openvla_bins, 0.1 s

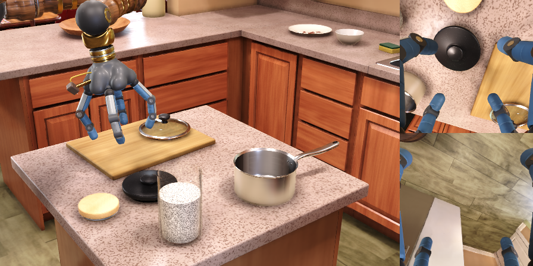R -495 54 725, 10 91 40, 32 35 -88, 195, tips 0 -110 179, 109 0 179, 0 109 179, -109 0 179. L -199 -14 1335, 18 92 36, -98 20 -1, 122, tips 0 73 179, 69 0 179, 0 -69 179, -69 0 179. Camera 708, 0 -91 -41

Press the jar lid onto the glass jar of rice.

128 127 128 128 128 128 255 128 128 128 128 128 128 128 128 128 128 128 128 121 144 119 130 131 135 163 128 128 128 128 128 128 128 128 128 128 128 128
